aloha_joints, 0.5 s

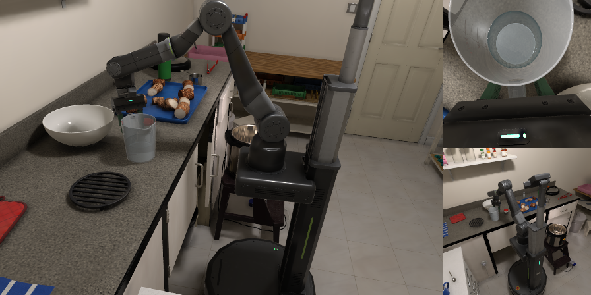R joints -11 39 73 13 76 -123, 570 84 1069, -16 19 -97, 76 65 0, 60. Torso joints 530. Base. Camera 154 1137 1640, 7 -86 -50, -99 -11 6
[-0.193, 0.677, 1.267, 0.223, 1.328, -2.151, 0.54, 0.530, 0.000, 0.000, 0.000]

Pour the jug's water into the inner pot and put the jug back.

[-0.195, 0.678, 1.266, 0.223, 1.329, -2.149, 0.00, 0.530, 0.000, 0.000, 0.000]
